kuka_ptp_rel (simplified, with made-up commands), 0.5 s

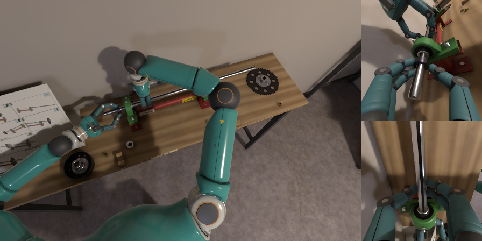R joints 143 65 -98 88 -64 88 51, 560 -168 111, 0 2 -100, -100 1 0, 13, tips 0 -16 144, 12 15 145, -12 15 146. L joints 88 63 -52 118 -121 23 -115, 557 -40 104, 43 -87 -23, -68 -14 -72, 23, tips 0 21 145, 12 -22 147, -12 -15 145. Torso joints 333. Base. Camera 108 -150 841, 39 -16 -91, -35 -94 1

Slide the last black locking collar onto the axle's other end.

R: PTP_REL {A1 -0.03, A2 -0.02, A3 -0.01, A4 -0.07, A5 0.00, A6 0.00, A7 -0.06}
R: GRIP(0.0)
R: SET_thumb({thumb_x 0.0, thumb_y -3.3, thumb_z 3.0})
R: SET_index({index_x 0.0, index_y 2.4, index_z 1.7})
R: SET_middle({middle_x 0.0, middle_y 1.5, middle_z 1.6})
L: PTP_REL {A1 0.17, A2 -2.77, A3 0.45, A4 -0.79, A5 -2.33, A6 1.87, A7 1.29}
L: GRIP(7.8)
